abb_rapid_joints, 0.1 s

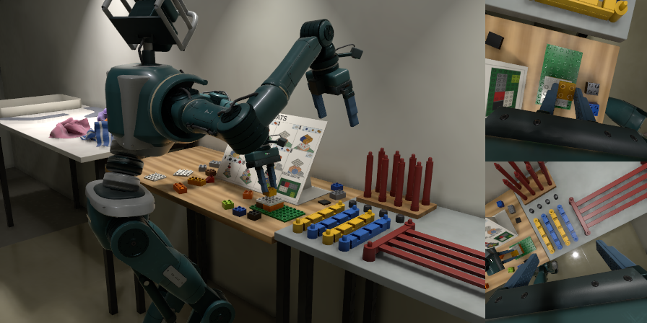R joints 109 93 -70 111 -83 108 -162, 348 -470 365, 34 0 -94, 0 -100 0, 110. L joints 76 2 -94 97 70 -70 20, 354 -145 82, 7 -31 -95, -97 -23 1, 30. Torso joints 338. Base. Camera -401 -1376 584, 45 85 -28, 88 -47 -1
T_ROB_R: MoveAbsJ [108.8,93.3,-70.2,110.5,-83.2,107.8,-161.8], vmax, fine, tool0;
T_ROB_R: g_MoveTo 110.0;
T_ROB_L: MoveAbsJ [76.0,2.1,-93.6,97.1,69.7,-70.0,20.3], vmax, fine, tool0;
T_ROB_L: g_MoveTo 30.4;
Set_torso [337.9];
Set_base [0.0,0.0,0.0];

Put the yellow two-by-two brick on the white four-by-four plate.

T_ROB_L: MoveAbsJ [75.0,2.1,-94.4,96.6,68.7,-69.1,20.0], vmax, fine, tool0;
T_ROB_L: g_MoveTo 0.6;
Set_base [-0.1,-0.1,0.0];
